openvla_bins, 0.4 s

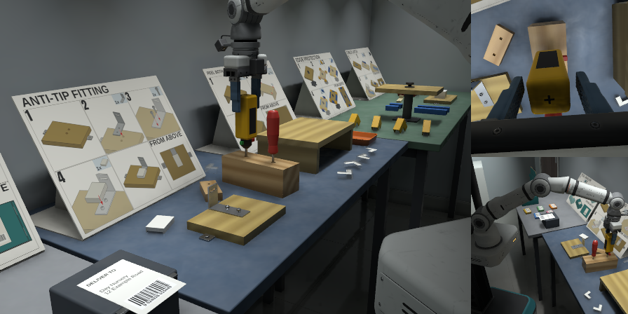R 26 -127 1074, 1 96 27, 66 -21 72, 62. Base. Camera 1179, -1 -96 -28

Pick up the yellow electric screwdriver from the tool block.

128 153 135 128 128 128 144 128 128 128
